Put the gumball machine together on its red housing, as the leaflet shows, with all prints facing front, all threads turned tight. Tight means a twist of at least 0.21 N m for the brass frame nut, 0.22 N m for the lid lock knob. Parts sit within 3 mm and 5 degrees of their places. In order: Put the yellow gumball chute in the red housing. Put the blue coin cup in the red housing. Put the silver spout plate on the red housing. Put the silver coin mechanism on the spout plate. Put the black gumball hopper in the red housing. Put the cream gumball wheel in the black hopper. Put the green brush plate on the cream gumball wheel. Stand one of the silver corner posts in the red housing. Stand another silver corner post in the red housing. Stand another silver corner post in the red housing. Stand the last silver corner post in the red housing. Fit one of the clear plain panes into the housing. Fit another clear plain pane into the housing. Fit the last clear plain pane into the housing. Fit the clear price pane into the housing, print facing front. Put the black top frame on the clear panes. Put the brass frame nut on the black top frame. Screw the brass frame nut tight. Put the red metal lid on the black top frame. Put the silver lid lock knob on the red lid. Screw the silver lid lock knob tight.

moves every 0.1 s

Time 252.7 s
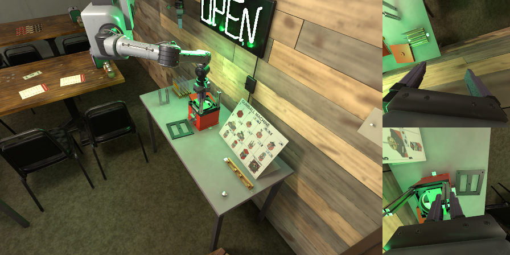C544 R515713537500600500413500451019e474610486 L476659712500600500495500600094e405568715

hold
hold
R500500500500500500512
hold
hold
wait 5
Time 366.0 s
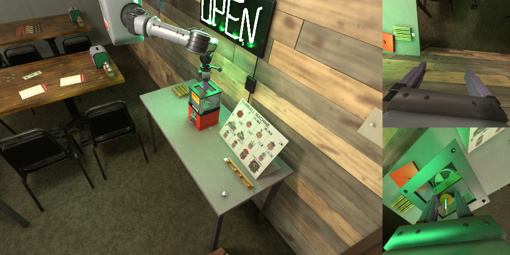C544 R521703560500600500516500401040e507600497 L437638746500600500459500591094e369549722

R500499500500446500500
R500500500500446500500
R500500500500446500500e502492502
R500500500500447500500
R500500500500446500500
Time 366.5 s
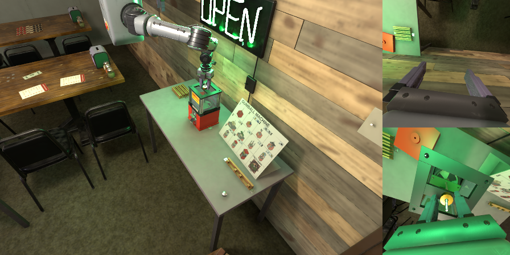C544 R521703561500600500593499463040e508597499 L437638746500600500459500591094e369549722

R500500499500446500500
R500500500500446500481
R500500500500446500500e502493504
R500500500500450501500
R500499500500469500500
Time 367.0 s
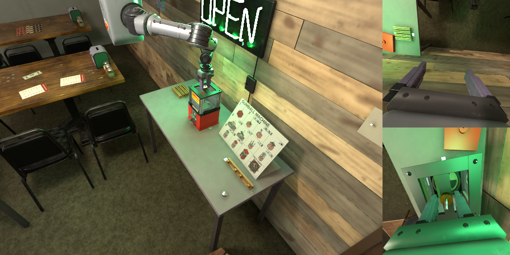C544 R521703560500600500583500555034e508594500 L437638746500600500459500591094e369549722

R500500500
hold
R500500500500500500500
hold
R500500500500500500490
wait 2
R500500500500523500500
R500500500500546500500
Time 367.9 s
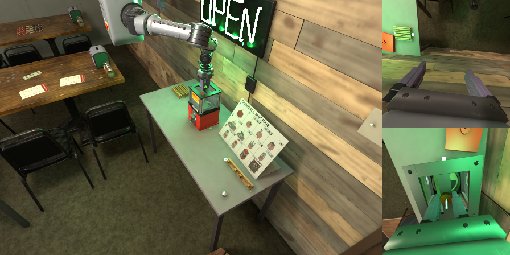C544 R521703560500600500589500546029e508594500 L437638746500600500459500591094e369549722

R500500500500553500500e499504498
R500500500500554500500
R500500500500554500500
R500500500500554500500
R499501500500554500500e499503498
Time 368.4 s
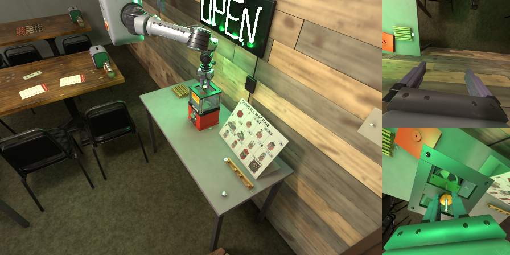C544 R521703560500600500590500457029e508598498 L437638746500600500459500591094e369549722

R499501500500554500500
R499501500500554500500
R499501500500554500500
R499501500500554500500
R499501500500554500500e499502498
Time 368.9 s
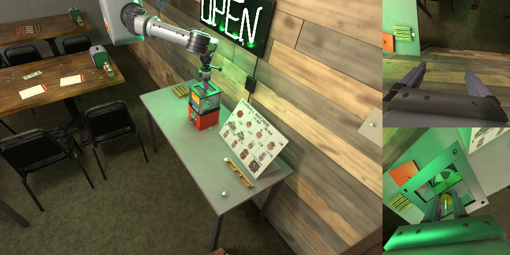C544 R521703560500600500499500400029e507601497 L437638746500600500459500591094e369549722

R499501500500554500500
R499501501500554500500
R499501501500554500500
R499501501500554500500
R499501501500554500500e499503499
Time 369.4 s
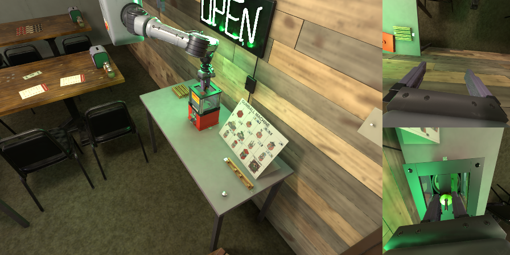C544 R521703560500600500414500450029e506603496 L437638746500600500459500591094e369549722

R499501501500554500500
R499501501500554500500
R500501501500554500500
R500501501500554500500e499503499
R500501501500554500500
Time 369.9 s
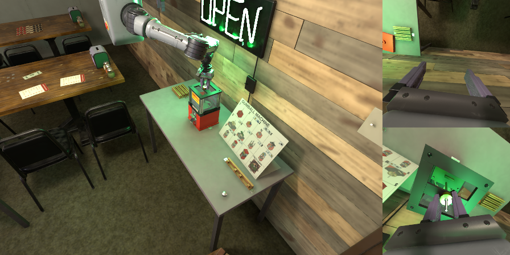C544 R521703560500600500408500539029e505605495 L437638746500600500459500591094e369549722

R500501501500554500500
R500501501500554500500
R500501501500554500500e499503499
R500501501500550500500
R500501501500531500500
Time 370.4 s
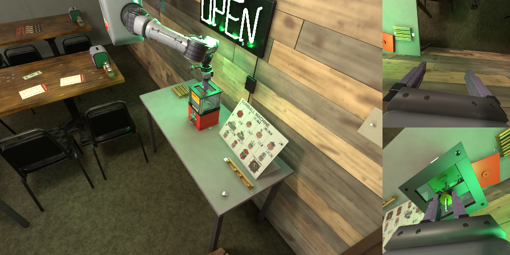C544 R521703560500600500495500600029e504608495 L437638746500600500459500591094e369549722

R500501500500511500500
hold
hold
R500501500500500500511
hold
hold
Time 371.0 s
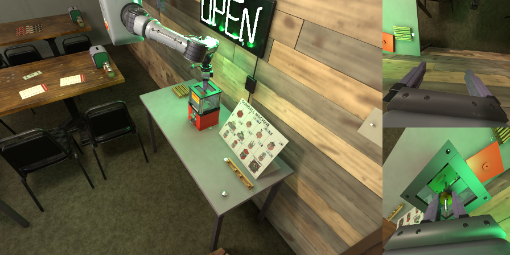C544 R521704560500600500505500600029e504608494 L437638746500600500459500591094e369549722

hold
hold
hold
R500499501500495500500
R500499501500476500500
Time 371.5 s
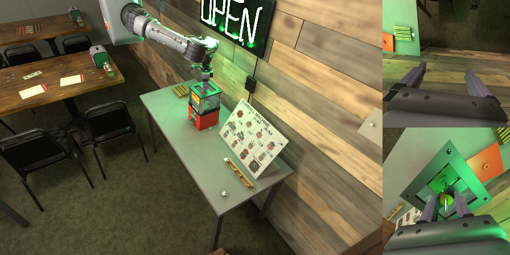C544 R521704560500600500502500600040e504608495 L437638746500600500459500591094e369549722

R500500500500457500500
R500500500500448500500e502494501
R500500500500446500500
R501500500500446500500
R500500500500446500500
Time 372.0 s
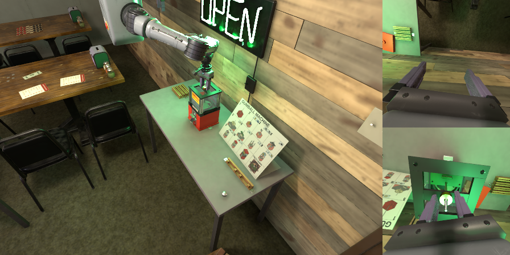C544 R521704560500600500421500561040e505606495 L437638746500600500459500591094e369549722

R500500500500446500500e502494501
R500500500500446500500
R500500500500446500500
R500500500500446500500e502493501
R500500500500446500500
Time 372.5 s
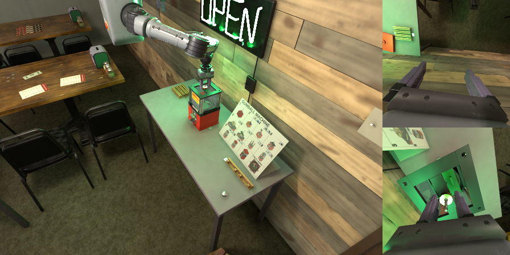C544 R521704560499600500404499472040e506603496 L437638746500600500459500591094e369549722

R500499500500446500500
R500500500500446500500
R500500500501446500500
R500500500501446500500e501493500
R500500500500446500500
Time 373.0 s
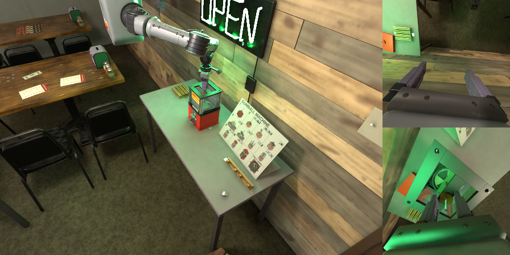C544 R521704560499600500486500401040e506601497 L437638746500600500459500591094e369549722

R500500500500446499500
R500500500500446500500
R500500500500446500500e502493502
R501500500500446500500
R500500500500447500500
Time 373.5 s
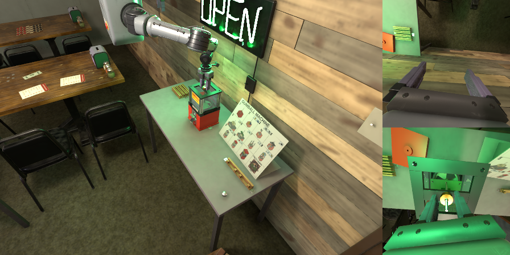C544 R521704560500600500571500430040e507598498 L437638746500600500459500591094e369549722

R500500500500447500500
R500500500500446500500e502493503
R500500500500446500482
R500500500500446500500
R500500500500450500500
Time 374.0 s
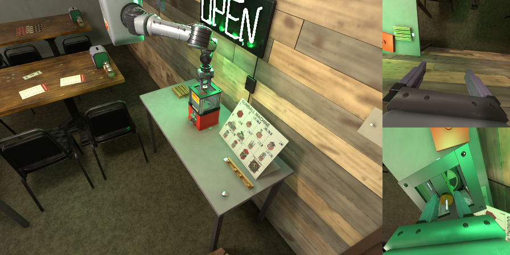C544 R521704560500600500597500524040e508595500 L437638746500600500459500591094e369549722

R500500500500469500500e501495501
R500500500500489500500
hold
hold
R500500500500523500490
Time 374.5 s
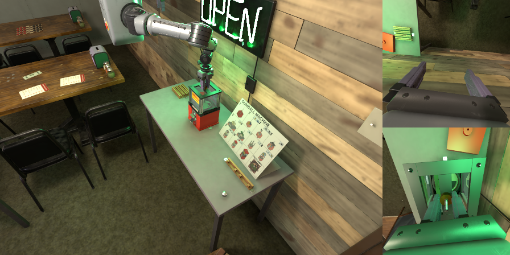C544 R521704560500600500581500559028e509594500 L437638746500600500459500591094e369549722

R500500500500546500500
R500500500500554500500e499504498
R500500500500554500500
R500500500500554500500
R500500500500554500500
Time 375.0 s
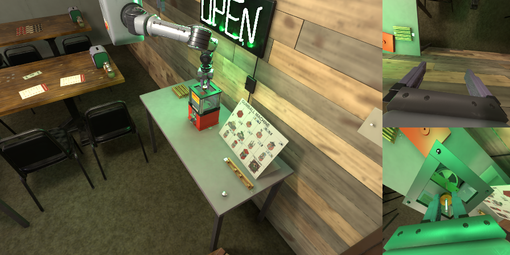C544 R521704560500600500594500467028e508597499 L437638746500600500459500591094e369549722

R499500500500554500500
R499500500500554500500e499502498
R499500500500554500500
R499500500500554500500
R499500500500555500500
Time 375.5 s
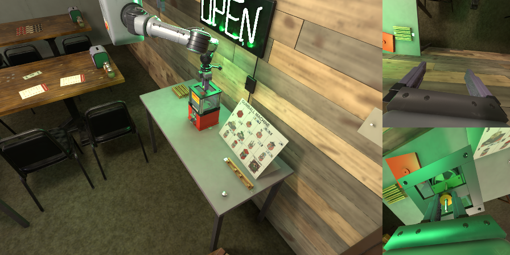C544 R521704560500600500530500405028e507600497 L437638746500600500459500591094e369549722

R499500500500554500500
R499500500500554500500e499503499
R499500501500554500500
R499500501500554500500
R499500501500554500500
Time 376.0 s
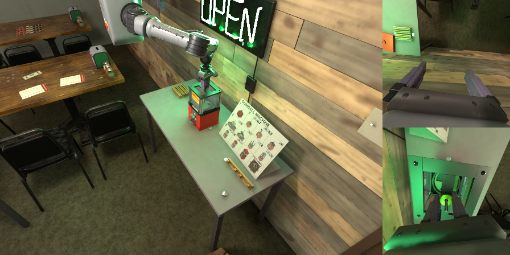C544 R521704560500600500426500433028e506603496 L437638746500600500459500591094e369549722

R499500501500554500500e499502498
R499500501501554500500
R499500501501554500500
R500500501500554500500
R500500501500554500500
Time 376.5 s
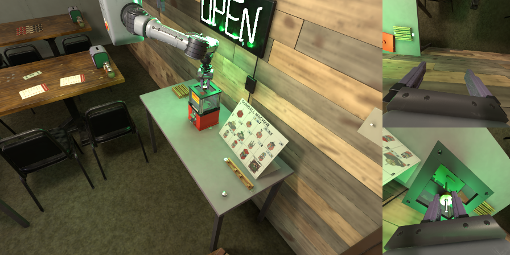C544 R521704560500600500405500530028e505606495 L437638746500600500459500591094e369549722

R500500501500554500500e499503499
R500500501500554500500
R500500501500554500500
R500500501500554500500e499502499
R500500501500551499500
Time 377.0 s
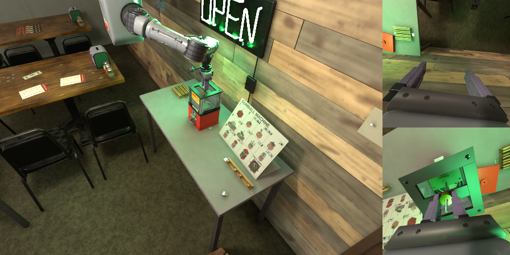C544 R521704560500600500477500597028e504608495 L437638746500600500459500591094e369549722

R500500501500532499500
hold
R500500500500501500500
hold
R500500500500500500512
hold
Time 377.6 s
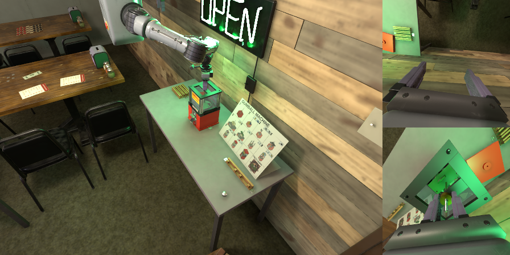C544 R521704560500600500505500600028e504608495 L437638746500600500459500591094e369548722

hold
hold
hold
hold
R500500500500496500500
R500500500500477500500
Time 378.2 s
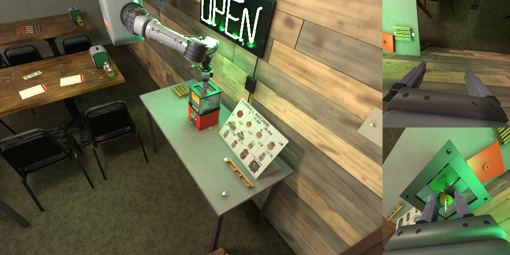C544 R521704560500600500504500600040e504608495 L437638746500600500459500591094e369548722

R500500500500457500500
R500500500500448500500e502494501
R500500500500446500500
R501499501500446500500
R500500500500446500500
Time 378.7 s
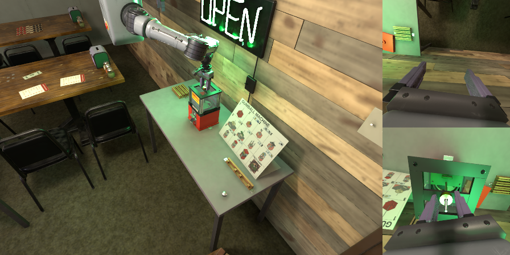C544 R521704560500600500421500561040e505606495 L437638746500600500459500591094e369549722

R500500500500446500500e502495502
R499500500500446500500
R500500500500446500500
R500500500500446500500
R500500500500446500500e503492503
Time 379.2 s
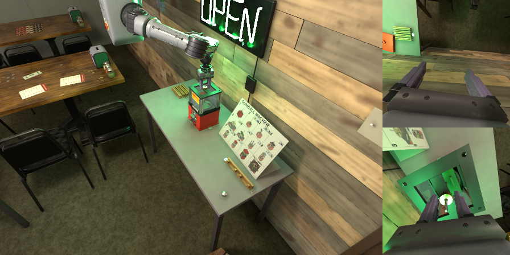C544 R521704560500600500404500473040e505604496 L437638746500600500459500591094e369549722

R500500500500447500500
R500500500500447500500
R500500500500446500500
R500500500500446500500
R500500499500446500500e502493502
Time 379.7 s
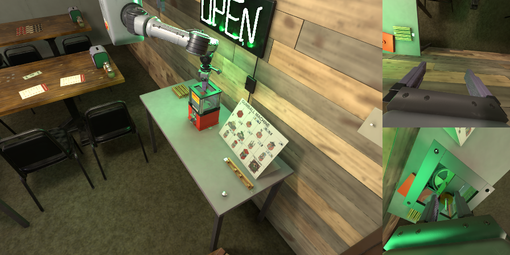C544 R521704560500600500484500401040e506601497 L437638746500600500459500591094e369549722

R500500500500446500500
R500500500500446500500
R500500500500446500500
R500500500500446500500
R500500500500446500500e502492502
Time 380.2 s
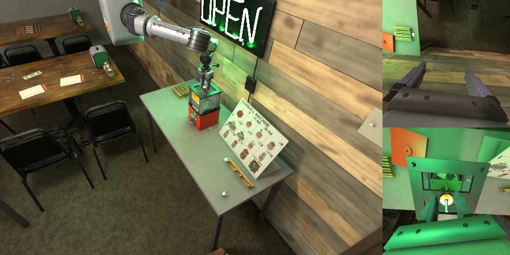C544 R521704560500600499570500429040e507599498 L437638746500600500459500591094e369549722

R500500500501446500500
R500499500500446500500
R500500500500447500481
R501500501500446500500e502493503
R500500499500450500500
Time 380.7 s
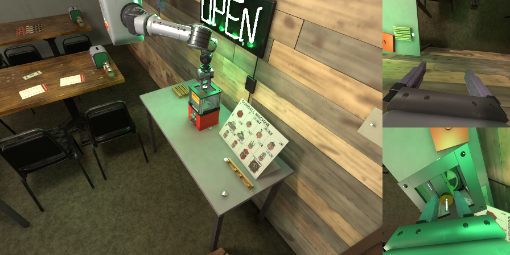C544 R521704561500600500597500523040e508595500 L437638746500600500459500591094e369549722

R500500500500469500500
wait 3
R500500500500500500492
hold
hold
R500500500500521500500
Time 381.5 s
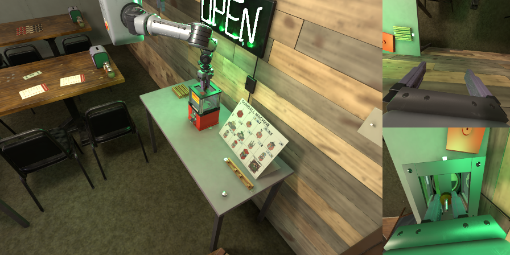C544 R521704560500600500582500558027e509594500 L437638746500600500459500591094e369549722

R500500500500543500500e499504498
R500500500500550500500
R500500500500551500500
R500500500500551500500e499505499
R500500500500550500500
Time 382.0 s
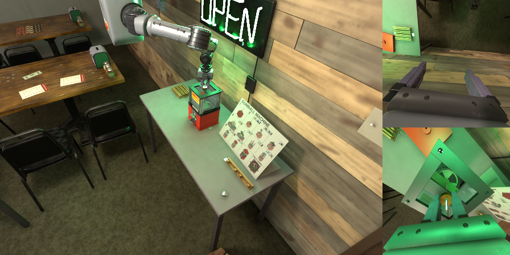C544 R521704560500600500596500471027e508597499 L437638746500600500459500591094e369549722

R499500500500550500500
R499500500500551500500
R499500500500551500500e499502498
R499500500500551500500
R499500500500551500500
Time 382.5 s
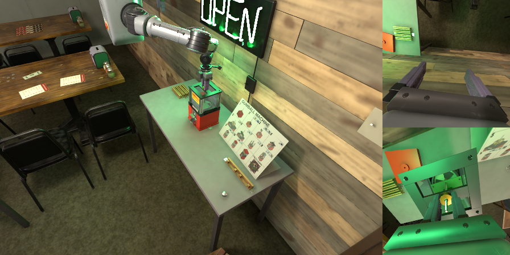C544 R521704560500600500530500405027e507600498 L437638746500600500459500591094e369549722

R499500500500550500500
R499500500500550500500
R499500500500551500500e499503499
R499500500500551500500
R499500501500549500500
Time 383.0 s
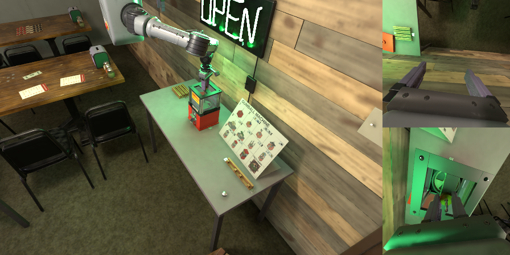C544 R521704560500600500446500416027e506603497 L437638746500600500459500591094e369549722

R499500501500542500500
R499500501500535500500
R499500501500532500500e500500500
R499500501500531500500
R499500501500531500500
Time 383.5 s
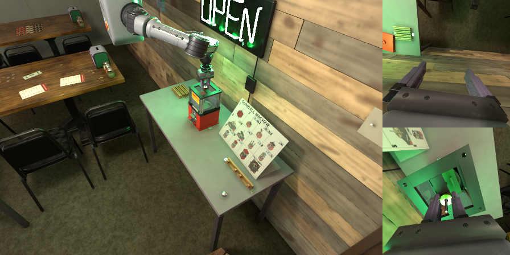C544 R521704560500600500402500479027e505604496 L437638746500600500459500591094e369549722

R500500501500532500500
R500500501500532500500
R500500501500532500500
R500501501500532500500
R500501501500531500500e500501500
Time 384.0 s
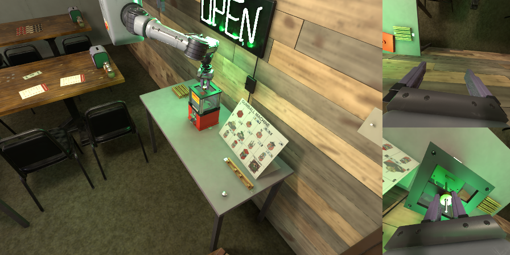C544 R521704560500600500407500537027e505606495 L437638746500600500459500591094e369549722

R500500500500491500500
hold
hold
hold
hold
R499500500500512500500
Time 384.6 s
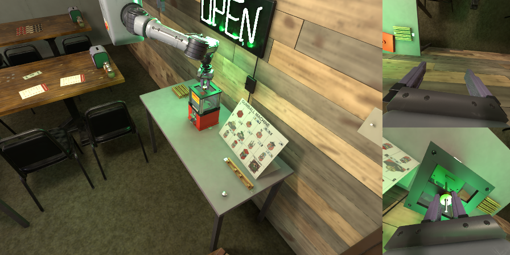C544 R521704560500600500405500531027e505606496 L437638746500600500459500591094e369549722

R499500500500523500500
R499500500500519500500
hold
hold
R499500500500503501513
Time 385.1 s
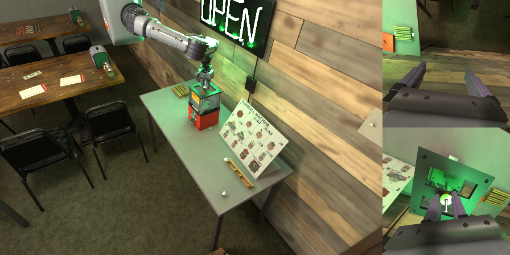C544 R521704560500600500413500549027e505607495 L437638746500600500459500591094e369549722

hold
R499500500500502500500
hold
hold
hold
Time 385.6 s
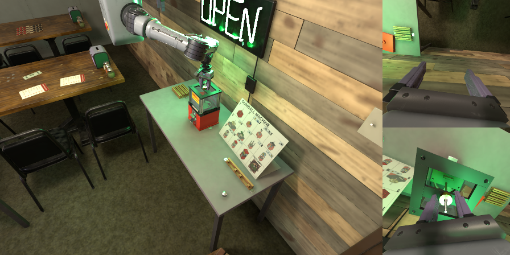C544 R521704560500600500414500551040e505607495 L437638746500600500459500591094e369549722

hold
hold
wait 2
R500488500
R500476500
R501470500e501482497
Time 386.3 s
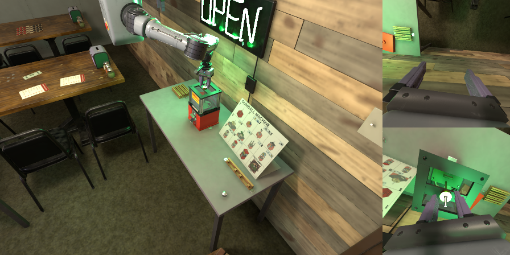C544 R521699560500600500414500551040e504605494 L437638746500600500459500591094e369549722

R500470502e503474499
R500475510500497500500e507476508
R501483521500494500503e512483520
R501490537500490501500e519484536
R501496549500486501507e521487548
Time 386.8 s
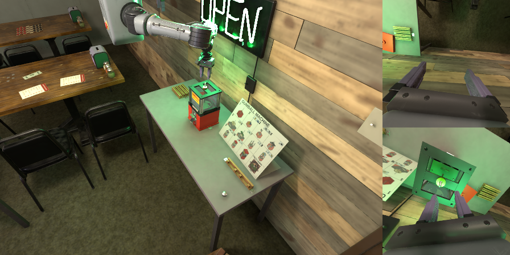C544 R521687570500600500410500543040e510593503 L437638746500600500459500591094e369548723

R501506554500483500500e519498554
R500517553500483500503e515508555
R499529548500484500500e510516552
R498539542500485500503e505522548
R496545536500487499500e501525545
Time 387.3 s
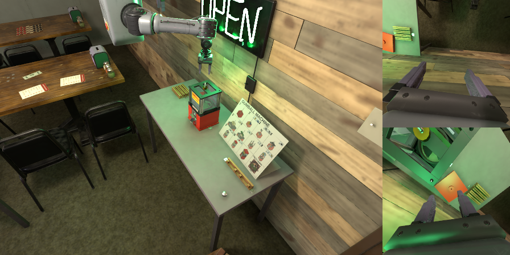C544 R522697595499600499401499517053e517598532 L437638746500600500459500591094e369549722

R497548533501488499503e497527540
R497550530501489500500e494529539
R497551528500490500500
R498552526500489499500
R499553523501487499500
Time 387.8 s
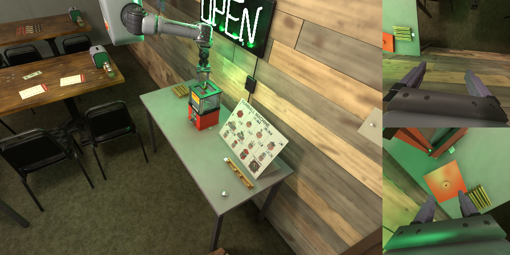C544 R520727614499600499400499492056e513614555 L437638746500600500459500591094e369549722

R501553516501484500500
R503550509501483499500
R503539503501488499500e483521520
R502526499500494500500
R503513499
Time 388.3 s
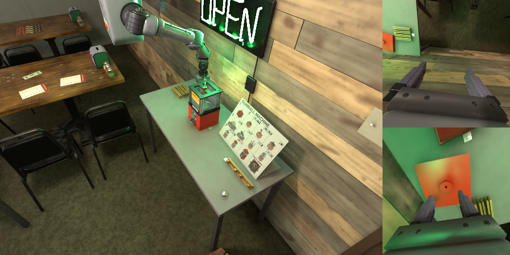C544 R520749619499600500405499469056e503628569 L437638746500600500459500591094e369548722

R501505499500499499500
hold
hold
hold
hold
hold
